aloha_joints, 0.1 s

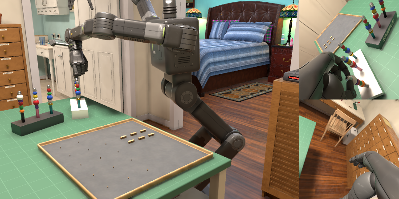R joints 3 128 32 92 120 -77 21, 417 -371 478, 0 0 -100, 100 0 0, 96, tips 15 -12 123, 21 106 124, 4 106 125, -13 107 122, -28 104 102. L joints 105 -9 -106 63 98 -115 163, 477 -14 143, 0 0 -100, 10 -99 0, 2, tips 18 -34 106, 18 -57 108, 7 -44 65, -10 -41 58, -21 -41 53. Torso joints 258. Base. Camera 479 1350 423, -24 -93 -28, -97 26 -1
[1.824, -0.155, -1.855, 1.099, 1.705, -2.005, 2.851, 0.02, 0.018, -0.034, 0.106, 0.018, -0.057, 0.108, 0.007, -0.044, 0.065, -0.010, -0.041, 0.058, -0.021, -0.041, 0.053, 0.051, 2.242, 0.551, 1.600, 2.089, -1.349, 0.365, 1.00, 0.015, -0.012, 0.123, 0.021, 0.106, 0.124, 0.004, 0.106, 0.125, -0.013, 0.107, 0.122, -0.028, 0.104, 0.102, 0.258, 0.000, 0.000, 0.000]

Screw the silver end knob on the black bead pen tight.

[1.810, -0.078, -1.797, 1.309, 1.498, -1.962, 2.631, 0.00, 0.019, -0.042, 0.103, 0.020, -0.050, 0.105, 0.007, -0.045, 0.063, -0.010, -0.042, 0.057, -0.021, -0.041, 0.051, 0.051, 2.243, 0.551, 1.600, 2.089, -1.349, 0.365, 1.00, 0.015, -0.012, 0.123, 0.021, 0.106, 0.124, 0.004, 0.106, 0.125, -0.013, 0.107, 0.122, -0.028, 0.104, 0.102, 0.259, 0.000, 0.000, 0.000]
